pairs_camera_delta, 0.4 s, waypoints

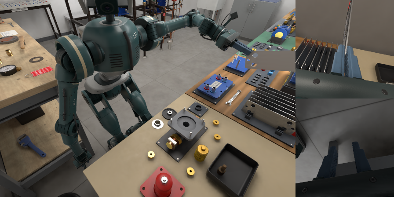R -453 467 1088, -19 58 79, -71 48 -52, 30. L 414 -194 622, 69 65 -33, -70 48 -52, 4. Base. Camera 1354, 1 -74 -67

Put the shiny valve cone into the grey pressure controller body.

R: position x=+0 y=+0 z=+0 | L: position x=+0 y=+0 z=+0 rotation rx=+0.1 ry=-0.1 rz=+0.1 grip=-4 | base forward=+4 left=-5 turn_left=-0.3
